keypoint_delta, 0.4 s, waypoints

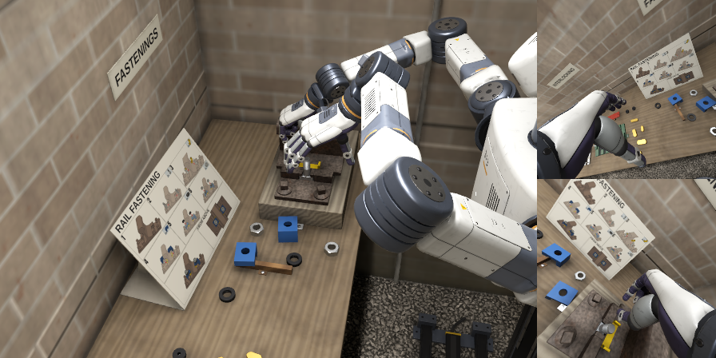R 17 980 1255, 1 100 2, -99 1 12, 8, tips 15 30 124, 15 63 125, 6 44 74, -10 40 66, -22 39 60. L 63 719 862, 0 100 0, 100 0 -6, 96, tips 15 12 123, 21 -106 124, 4 -106 125, -13 -107 122, -28 -104 102. Base. Camera 1223, -4 66 75, 100 6 0

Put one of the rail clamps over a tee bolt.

R477618382505499528496499524t500500500i500501500m500500500l500500500 L500500500 B500500500
